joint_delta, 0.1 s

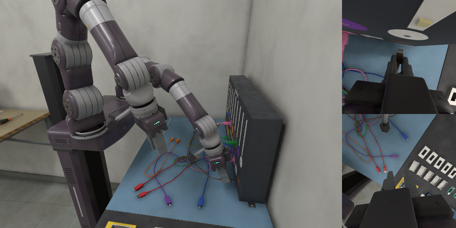R joints 29 -1 15 125 22 39 -90, 342 -288 262, 18 17 -97, 68 -73 0, 26. L joints -40 62 23 43 -24 37 57, 556 -156 61, 37 0 -93, 0 -100 0, 15. Torso joints 733. Base. Camera 464 -731 562, -17 90 -40, 98 17 -3

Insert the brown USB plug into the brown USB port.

L506504494497507502483486 B500500500
